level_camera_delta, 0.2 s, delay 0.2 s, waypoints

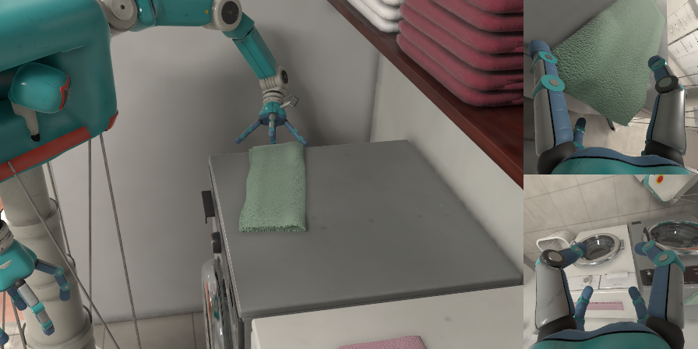R -340 630 632, 27 96 -6, 69 -15 71, 87, tips 0 -50 123, 50 0 123, 0 50 123, -50 0 123. L 31 765 1419, -3 59 -81, -4 -81 -59, 126, tips 0 70 123, 92 0 112, 0 -69 123, -97 0 108. Camera 1619, 0 52 86, 100 0 0

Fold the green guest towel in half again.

R500500500500500500501t500501501i500500500m500500500r499500500 L502498494500500500491t500495500i504500496m500505500r500500500
